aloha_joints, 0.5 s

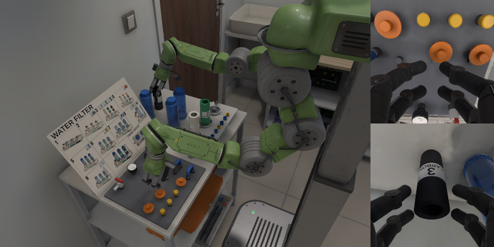R joints -3 27 29 43 159 90 52, 724 -137 118, 39 11 -91, -25 97 0, 51, tips 19 -34 146, 18 33 146, -18 33 146, -18 -34 147. L joints 20 -27 53 83 48 -127 -65, 429 311 84, 14 0 -99, 1 100 0, 15, tips 18 16 147, 18 -15 147, -18 -15 146, -18 16 146. Torso joints 785. Base. Camera -12 793 912, 40 -64 -66, -87 -49 -5
[0.349, -0.469, 0.929, 1.447, 0.837, -2.214, -1.130, 0.12, 0.018, 0.016, 0.147, 0.018, -0.015, 0.147, -0.018, -0.015, 0.146, -0.018, 0.016, 0.146, -0.061, 0.474, 0.505, 0.747, 2.767, 1.562, 0.914, 0.41, 0.019, -0.034, 0.146, 0.018, 0.033, 0.146, -0.018, 0.033, 0.146, -0.018, -0.034, 0.147, 0.785, 0.000, 0.000, 0.000]

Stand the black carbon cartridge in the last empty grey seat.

[0.349, -0.469, 0.929, 1.447, 0.837, -2.214, -1.130, 0.12, 0.018, 0.017, 0.147, 0.018, -0.015, 0.146, -0.018, -0.015, 0.146, -0.018, 0.016, 0.146, -0.060, 0.474, 0.492, 0.745, 2.777, 1.541, 0.920, 0.36, 0.019, -0.030, 0.146, 0.018, 0.029, 0.146, -0.018, 0.028, 0.146, -0.018, -0.029, 0.147, 0.785, 0.000, 0.000, 0.000]
